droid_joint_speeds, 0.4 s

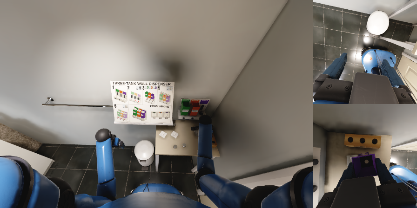R joints 11 10 96 -21 -96 60, 509 -381 163, 9 -38 -92, -97 -24 0, 57. L joints 17 -8 121 2 -107 -16, 382 300 166, 10 0 -99, 0 -100 0, 94. Torso joints 800. Base. Camera 109 2 926, 68 2 -74, 3 -100 0

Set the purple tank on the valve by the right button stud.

[0.05, 0.11, 0.20, 0.17, -0.06, -0.79, 0.46, 0.00, 0.00, 0.00, 0.00, 0.00, 0.00, 0.00, 0.000, 0.000, 0.000, 0.000]
